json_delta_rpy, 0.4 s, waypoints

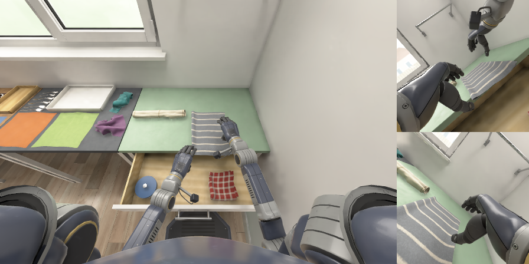R 531 -124 921, 60 10 -79, 76 21 61, 76, tips 15 2 124, 21 92 125, 4 92 125, -12 93 122, -28 94 107. L 381 32 887, 60 -23 -77, -72 27 -64, 76, tips 15 -2 124, 21 -92 125, 4 -92 126, -12 -93 121, -28 -94 108. Base. Head 0 54. Camera 105 0 1496, 58 0 -81, 0 -100 0

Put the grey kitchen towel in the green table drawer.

{"right": {"position": {"x": -49.2, "y": -40.9, "z": -22.9}, "rotation": {"roll": -1.6, "pitch": -1.9, "yaw": -2.5}, "thumb": {"thumb_x": -0.3, "thumb_y": -0.1, "thumb_z": 0.1}, "index": {"index_x": 0.0, "index_y": -0.2, "index_z": 0.0}, "middle": {"middle_x": 0.0, "middle_y": -0.1, "middle_z": 0.0}, "ring": {"ring_x": 0.0, "ring_y": -0.2, "ring_z": 0.0}, "little": {"little_x": -0.1, "little_y": 0.3, "little_z": -0.2}}, "left": {"position": {"x": -0.3, "y": -0.1, "z": 0.2}, "rotation": {"roll": 0.0, "pitch": -0.1, "yaw": 0.0}, "thumb": {"thumb_x": 0.0, "thumb_y": 0.3, "thumb_z": 0.0}, "index": {"index_x": -0.1, "index_y": -0.4, "index_z": 0.0}, "middle": {"middle_x": 0.0, "middle_y": -0.2, "middle_z": 0.0}, "ring": {"ring_x": 0.0, "ring_y": -0.2, "ring_z": 0.0}, "little": {"little_x": 0.1, "little_y": -0.2, "little_z": 0.1}}, "base": {"forward": -0.1, "left": 0.0, "turn_left": 0.0}}
